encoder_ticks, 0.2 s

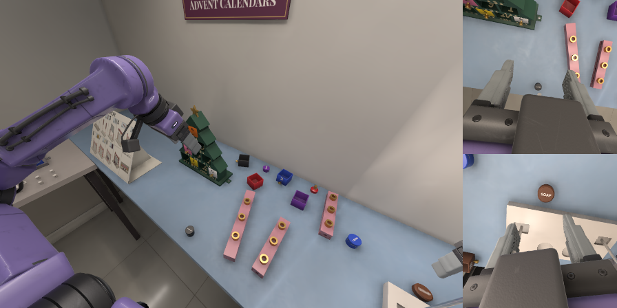R joints 141 78 44 107 -43 -112 54, 450 -409 1007, -1 1 -100, 12 -99 -1, 64. L joints 155 77 63 120 -38 -110 64, 439 298 1200, 46 -12 -88, -25 -97 0, 72. Torso joints 740. Base. Camera 130 32 1468, 72 30 -62, 38 -93 0
3653,2935,2544,3266,1560,777,2667,64,3807,2925,2769,3416,1618,800,2780,72,740,0,0,2048

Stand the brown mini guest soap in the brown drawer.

3576,2947,2512,3257,1439,917,2638,64,3807,2925,2769,3415,1619,800,2779,72,740,0,0,2048
